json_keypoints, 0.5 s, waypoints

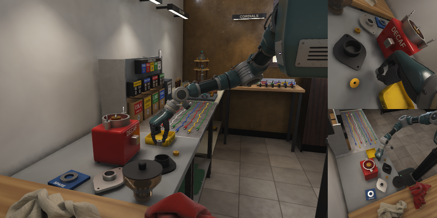R 520 -224 781, 1 1 -100, 76 65 1, 10, tips 15 30 124, 15 64 126, 7 45 62, -10 43 56, -22 42 50. Base. Camera 183 679 1167, 32 -92 -25, -95 -33 -1
{"arm": {"points": [519.4, -225.6, 900.7, 508.9, -234.0, 780.6, 531.5, -214.7, 780.9], "thumb": [15.2, 29.8, 124.2], "index": [15.1, 63.7, 125.5], "middle": [6.9, 45.4, 62.4], "ring": [-9.9, 43.4, 55.6], "little": [-22.0, 42.2, 50.4]}, "base": [0.0, 0.0, 0.000]}

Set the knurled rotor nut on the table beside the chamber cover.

{"arm": {"points": [517.7, -226.1, 858.5, 511.1, -231.5, 738.4, 526.3, -218.5, 738.7], "thumb": [15.8, 44.4, 120.2], "index": [17.1, 49.4, 121.3], "middle": [6.9, 45.5, 62.4], "ring": [-10.2, 42.7, 55.8], "little": [-21.6, 42.2, 50.3]}, "base": [0.0, -0.1, 0.000]}
